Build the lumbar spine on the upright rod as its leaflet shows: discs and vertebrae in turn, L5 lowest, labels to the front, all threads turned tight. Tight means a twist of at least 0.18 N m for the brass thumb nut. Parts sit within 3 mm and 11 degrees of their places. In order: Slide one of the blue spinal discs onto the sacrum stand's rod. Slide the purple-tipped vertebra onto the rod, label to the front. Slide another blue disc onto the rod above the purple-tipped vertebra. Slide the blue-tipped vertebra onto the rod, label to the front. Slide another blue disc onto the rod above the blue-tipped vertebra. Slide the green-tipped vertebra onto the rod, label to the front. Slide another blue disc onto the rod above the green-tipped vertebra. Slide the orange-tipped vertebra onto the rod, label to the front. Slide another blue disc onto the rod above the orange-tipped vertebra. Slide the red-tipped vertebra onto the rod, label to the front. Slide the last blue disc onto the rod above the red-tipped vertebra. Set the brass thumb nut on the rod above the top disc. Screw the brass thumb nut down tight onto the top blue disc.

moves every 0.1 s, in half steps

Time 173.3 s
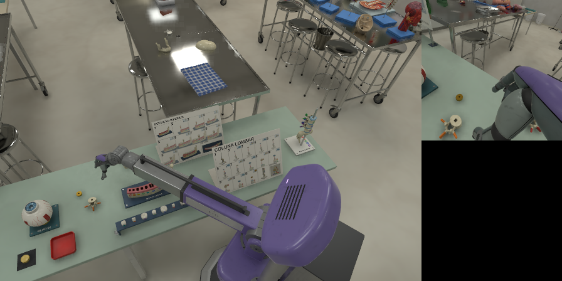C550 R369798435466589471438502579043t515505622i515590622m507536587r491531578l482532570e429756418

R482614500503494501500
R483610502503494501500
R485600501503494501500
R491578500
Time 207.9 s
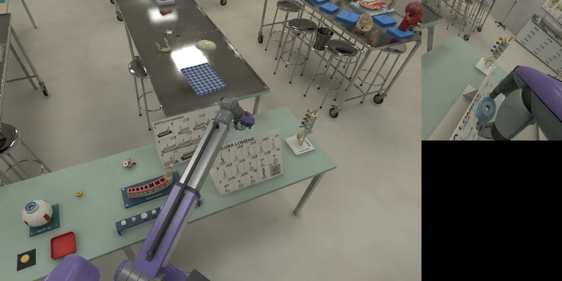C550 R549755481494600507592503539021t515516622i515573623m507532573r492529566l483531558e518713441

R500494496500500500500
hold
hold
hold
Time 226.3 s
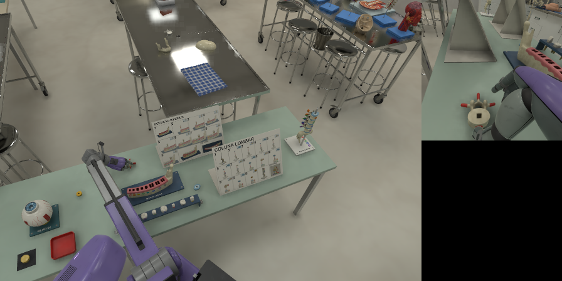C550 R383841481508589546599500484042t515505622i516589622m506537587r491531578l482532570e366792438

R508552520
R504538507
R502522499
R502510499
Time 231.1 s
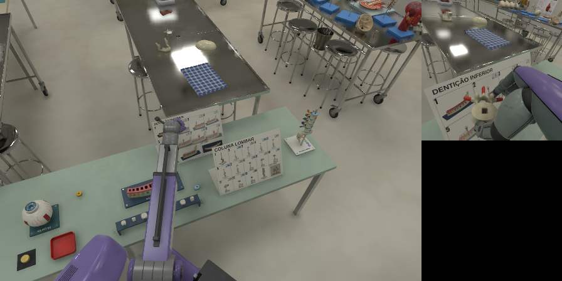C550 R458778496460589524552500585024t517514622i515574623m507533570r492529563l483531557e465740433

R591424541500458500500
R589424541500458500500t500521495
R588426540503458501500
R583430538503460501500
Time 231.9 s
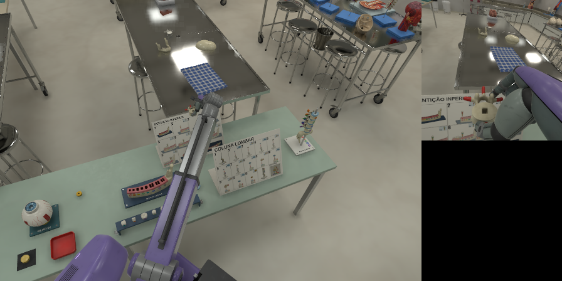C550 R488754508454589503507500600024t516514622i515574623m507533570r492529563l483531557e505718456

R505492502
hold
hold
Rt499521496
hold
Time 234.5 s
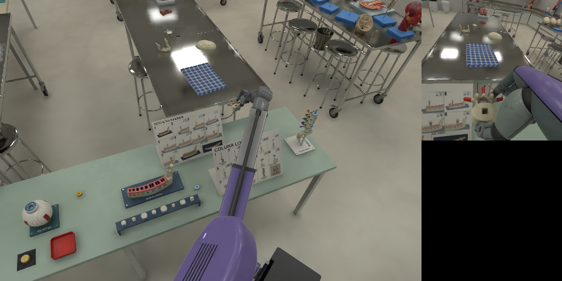C550 R544753519453588503506500600025t516514622i515574623m507533570r492529563l483531557e562718466

B453451501
B453450501
B452450501
B452450501
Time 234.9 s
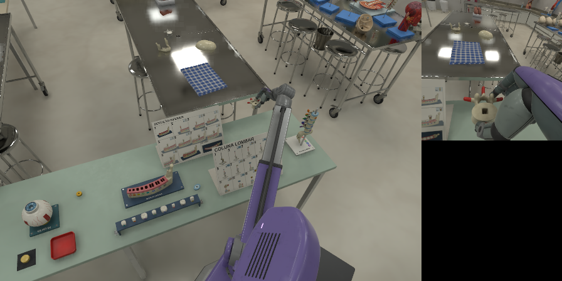C550 R575753525453588503505500600025t516514622i515574623m507533570r492529563l483531557e589718472

B451449500
B451449500
B451449501
B452451501
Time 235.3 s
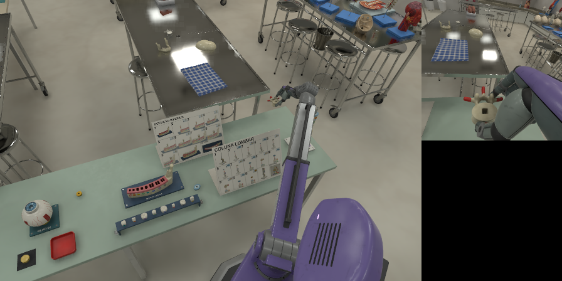C550 R604753530453588503505500600025t516514622i515574623m507533570r492529563l483531557e618718477

B454452501
B454452500
B457455500
B458456501
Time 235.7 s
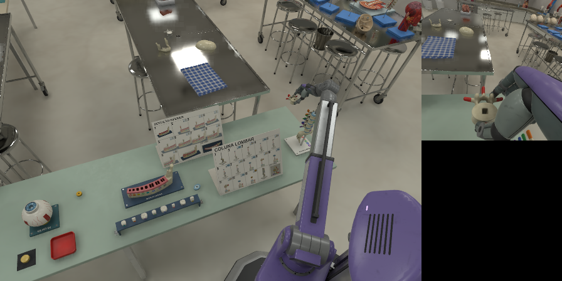C550 R630753535453588502505500600025t516514622i515574623m507533570r492529563l483531557e645718482

B460459501
B462461500
Rt500521495 B465464500
B468466501
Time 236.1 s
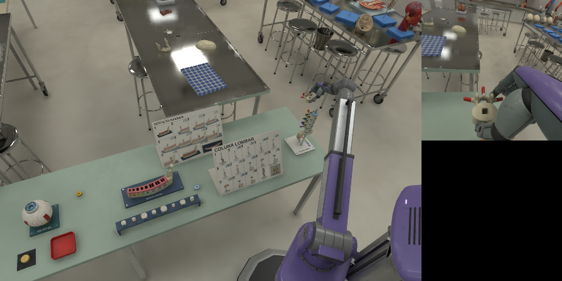C550 R649753538453588502505500600025t516514622i515574623m507533570r492529563l483531557e667718486

B471470501
B473472500
B477476500
B481479500
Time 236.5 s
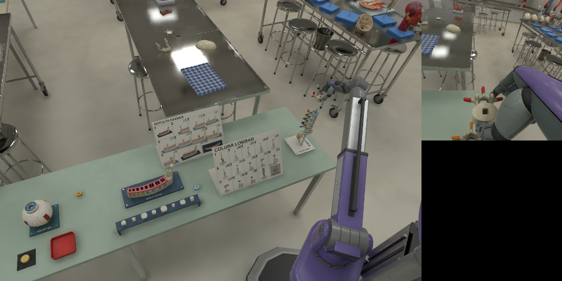C550 R666753542453588502505500600024t515514622i515574623m507533570r492529563l483531557e683718489

B484483501
B487487500
B491491500
B495495500
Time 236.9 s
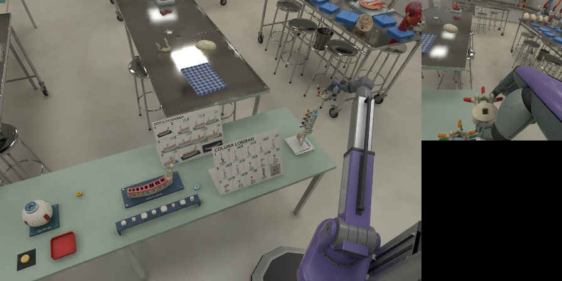C550 R673753543453588502505500600024t515514622i515574623m507533570r492529563l483531557e691718491

hold
hold
R505498497
R514498497500502500500
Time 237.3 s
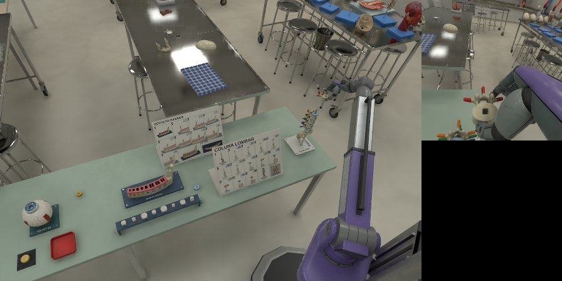C550 R674753543453588502505500600024t515514622i515574623m507533570r492529563l483531557e691718491

R524498494
R526498493500502500500
R523498492500502500500
R520498494
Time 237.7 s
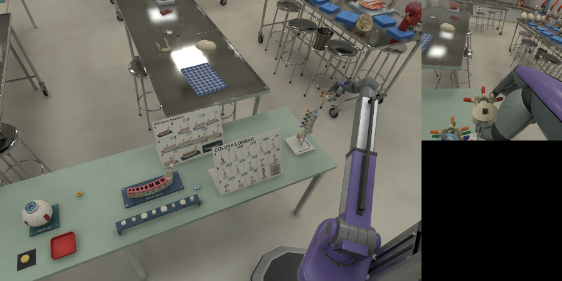C550 R678753542453588503506500600024t515514622i515574623m507533570r492529563l483531557e695718490

hold
hold
hold
R490498494
R480498488
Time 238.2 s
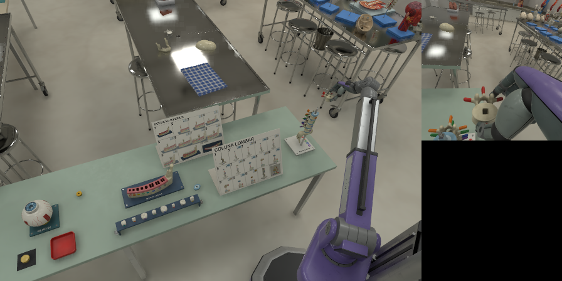C550 R679753542453588503506500600024t515514622i515574623m507533570r492529563l483531557e696718490

R463500476499498498500
R448502466
R439506462499496498500t502521496i503477496
R437508461
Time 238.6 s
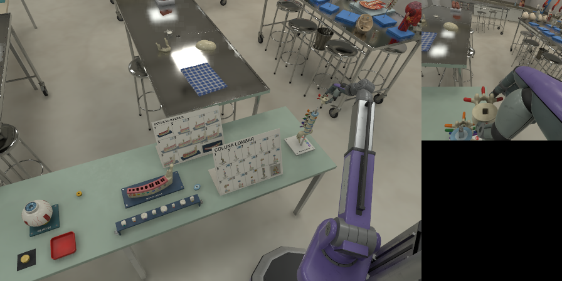C550 R670754537454589502505500600024t515514622i515574623m507533570r492529563l483531557e688718485

R450512470500496500500
R464514478
R483512489
R493508495
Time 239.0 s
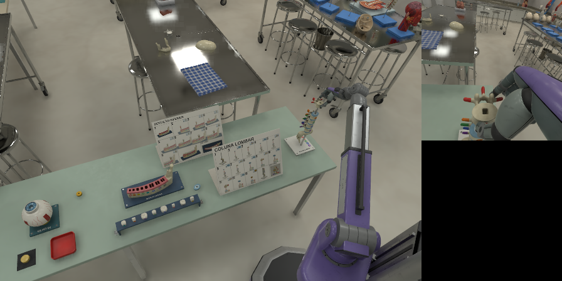C550 R663757532454589501504500600025t515514622i515574623m507533570r492529563l483531557e682721480

hold
hold
R499498498
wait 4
R500498500
hold
hold
hold
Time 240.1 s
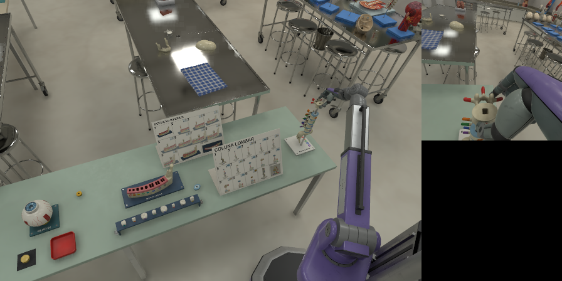C550 R663757533454589501504500600025t515514622i515574623m507533570r492529563l483531557e682722481

R499500498
R501504497
R500508496
R498512496
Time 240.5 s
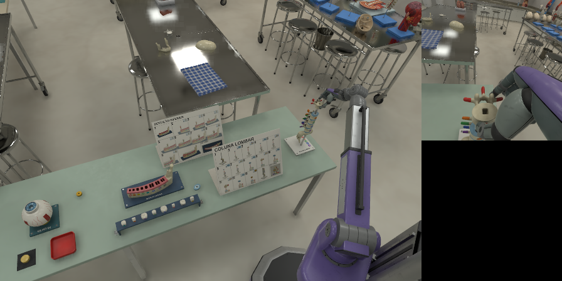C550 R663758532454589501504500600025t515514622i515574623m507533570r492529563l483531557e683722480

R499518498
R499522498
R499526498
R499530498t503521495
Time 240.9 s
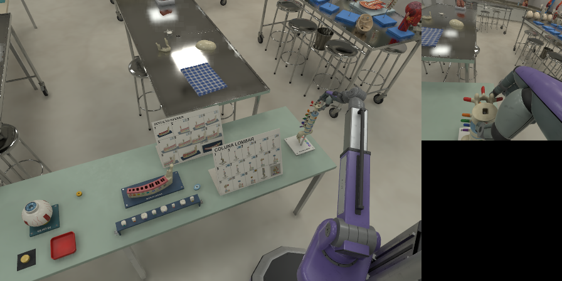C550 R663763532454589501504500600025t515514622i515574623m507533570r492529563l483531557e682726480

R499536498
R499540498
R499530498
R499516498t501515497i502482497
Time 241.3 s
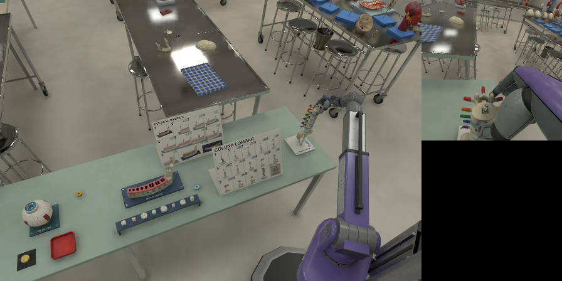C550 R663769532454589501504500600024t516514622i515575623m507533570r492529563l483531557e682732480

R499506498t500505499i500494499r500500499
R499504498t500499500i500501500r500500499l500500499
Rr499500500l499500500
Rt500499500i501500500r499500500l500500501
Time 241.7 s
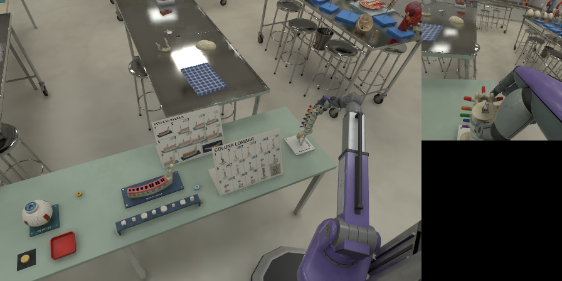C550 R663771532454589501504500600027t516513622i515577623m507533570r492529563l482531556e682733480

Rt500499500r500500501l500500501
Rt500497500i500502500m500500501l501500501
Rt500493500i500508500m500501506r500500503l501499504
Rt500491499i500512499m500502509r499501507l501499507
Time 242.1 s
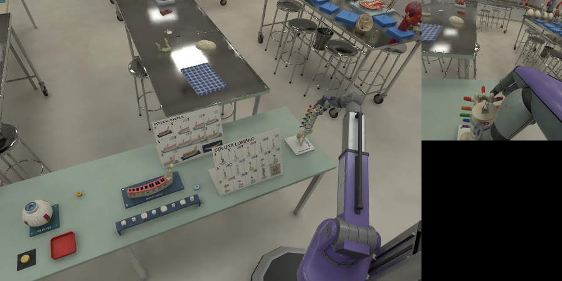C550 R663771532454589501504500600034t516508622i515582623m507533573r492529566l483531559e682733480

Rt499494499i500509499m500502509r499501505l500500506
Rt499499500m499503509r499503506l500501509
R501494497t499502500m499502507r500502505
R502484499t500503500i500499500m500501506l500501506
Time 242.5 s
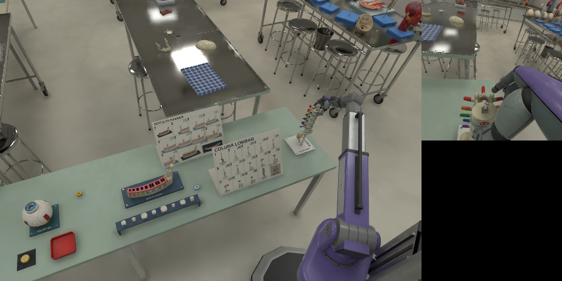C550 R663770532454589501504500600042t515505622i515589622m506536583r492531575l482531567e682733480

R510468497i500499500m500501504r500500502
R521452498r500500502l500501502
R521444493499498498500t500502500i500497500r499500502l500501502
R503450489501494497500t500503500m500500501
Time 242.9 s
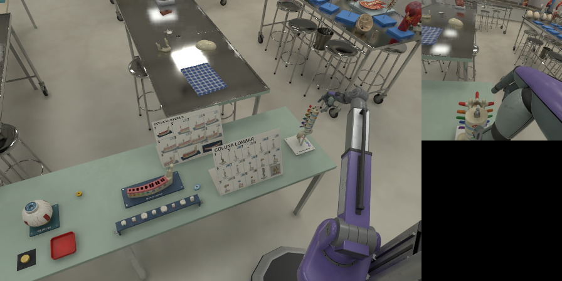C550 R666763532454589501503500600040t515507622i515587622m506536586r492531577l482532569e685727480

R465462480500492496500t500503500r500500501
R421474474499488494500i500498501
R392486466499488494500t500502500i500499500
R379496459501486493500
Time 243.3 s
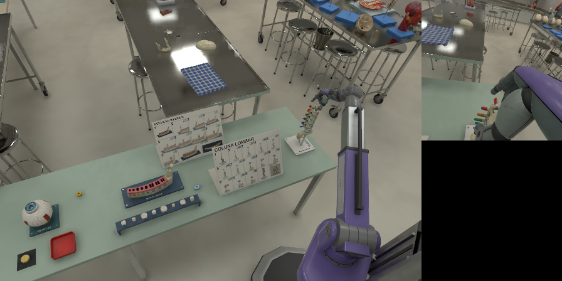C550 R652758527458591498496501600035t515510622i515584623m506536587r492532578l482532570e675721478

R379504450501488493500
R382510446501490493500
R384514446499490494500
R383514444499490494500
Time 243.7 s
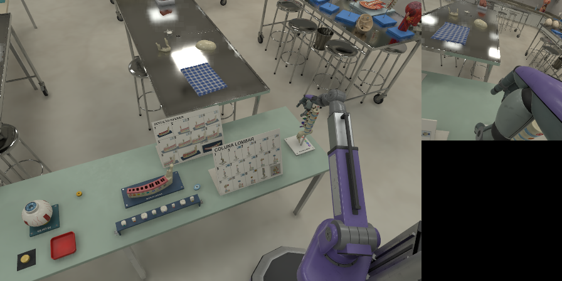C550 R630760517463593495489501599034t515511622i515584623m506536587r492532578l482532570e656722469

R383514444501490493500
R385514443501490493500
R385514443501490493500
R385514443499490494500
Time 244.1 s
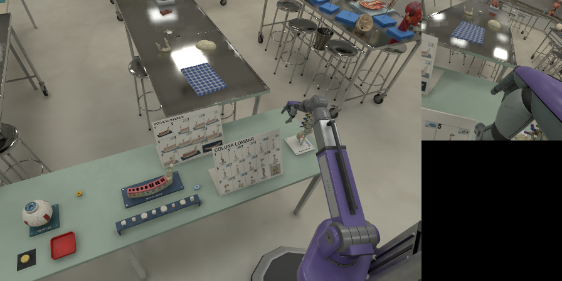C550 R608763506469595494483501599034t515511622i515584623m506536587r492532578l482532570e637725460

R385514443501490493500
R385516443501490493500
R383516444502490495500
R385516445502490495500
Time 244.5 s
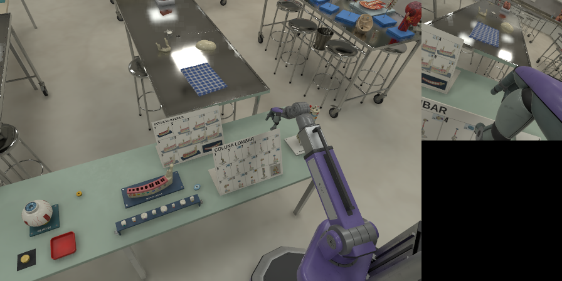C550 R588766497473596493478501597034t515511622i515584623m506536587r492532578l482532570e618727452

R385514445501490493500
R385514445501490493500
R385514443502490495500
R386516442502490495500
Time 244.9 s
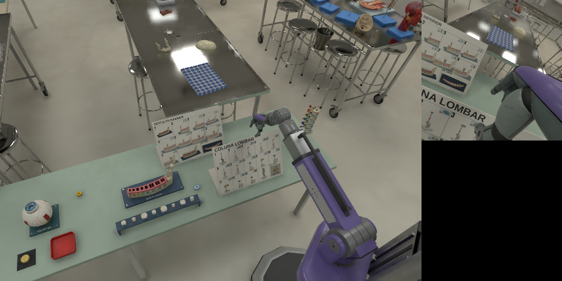C550 R566769487478597492472502596034t515511622i515584623m506536587r492532578l482532570e599729444

R386516442502490495500
R385516445501490493500
R385514445502490495500
R385514443502490495500
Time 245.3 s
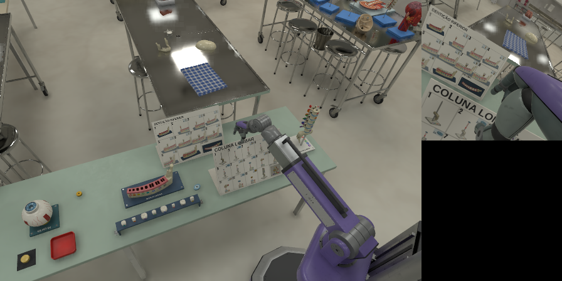C550 R542773475484598492465502594034t515511622i515584623m506536587r492532578l482532570e580730436

R386514442502490495500
R385516443502490495500
R385516445502490495500
R385514445502490495500
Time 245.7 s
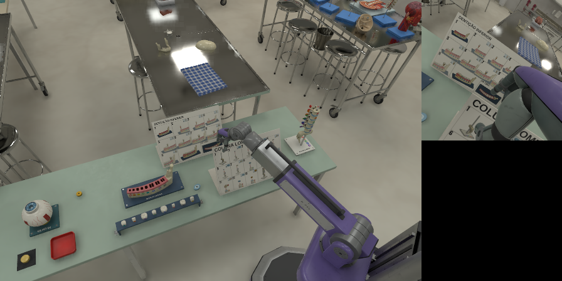C550 R520776465489599492459502591034t515511622i515584623m506536587r492532578l482532570e560732429

R387516444502490495500
R393520445502490495500
R411536450503488496500
R435558457503486496500
